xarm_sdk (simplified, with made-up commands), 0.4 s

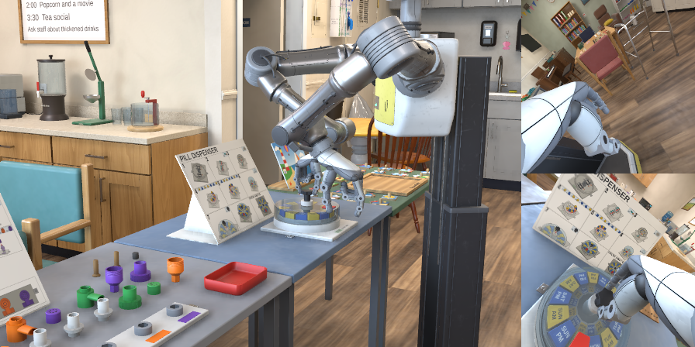R 328 -148 129, 0 0 -100, 82 -58 0, 20, tips 14 25 135, 16 76 136, 7 47 80, -11 43 72. L 326 400 203, -1 0 -100, 87 -50 0, 35, tips 13 -15 134, 16 -86 135, 7 -47 80, -11 -43 71. Base. Camera 659 1918 600, -8 -98 -20, -100 8 0
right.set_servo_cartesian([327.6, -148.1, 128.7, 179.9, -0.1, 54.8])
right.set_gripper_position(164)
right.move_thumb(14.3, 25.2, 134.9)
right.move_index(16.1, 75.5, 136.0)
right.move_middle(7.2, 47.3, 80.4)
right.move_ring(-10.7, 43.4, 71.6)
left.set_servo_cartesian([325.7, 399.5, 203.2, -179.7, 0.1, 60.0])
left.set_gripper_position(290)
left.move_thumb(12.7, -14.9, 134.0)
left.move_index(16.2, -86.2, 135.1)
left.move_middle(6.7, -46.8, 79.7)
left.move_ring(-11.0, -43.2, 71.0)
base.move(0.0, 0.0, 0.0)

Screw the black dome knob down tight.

right.set_servo_cartesian([327.9, -148.3, 127.2, 180.2, -0.4, 30.4])
right.set_gripper_position(25)
right.move_thumb(16.3, 52.0, 125.3)
right.move_index(20.3, 46.7, 125.5)
right.move_middle(7.2, 47.3, 76.4)
right.move_ring(-10.7, 43.4, 66.9)
left.set_servo_cartesian([325.9, 399.4, 203.1, -179.7, 0.1, 60.0])
left.move_thumb(13.0, -15.0, 134.0)
left.move_index(16.2, -86.4, 135.1)
left.move_middle(6.7, -47.6, 79.1)
left.move_ring(-11.0, -43.1, 71.0)
